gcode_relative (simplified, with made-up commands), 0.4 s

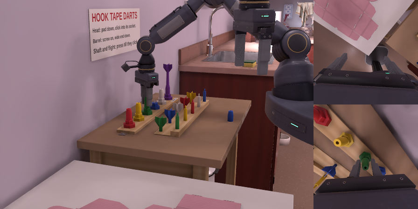R 568 -360 902, 0 0 -100, 34 -94 0, 31. L 431 270 1140, 0 0 -100, 0 -100 0, 110. Camera 781 1034 1266, -17 -95 -26, -98 18 0

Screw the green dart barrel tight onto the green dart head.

T1 G91 G1 X0.4 Y0.5 Z-0.1 A0.1 B0.1 C50.8 S30.6
